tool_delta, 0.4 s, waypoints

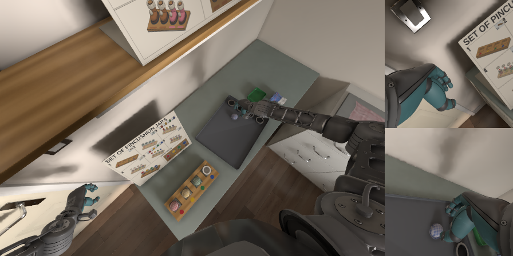R 308 760 417, 0 100 1, -32 -1 95, 50, tips 15 14 124, 24 79 126, 6 79 126, -10 40 66. L -449 663 -68, -2 100 0, 58 1 -82, 29, tips 15 -25 124, 24 -69 125, 6 -69 126, -10 -40 66. Base. Head -19 69. Camera 872, 0 93 36, 100 0 0

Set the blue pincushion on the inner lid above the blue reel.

R492505563500500507499t500501500i500499500m500500500r500500500 L500500500500500500501t500500500i500500501m500500500r500500500 B500500500 E500500
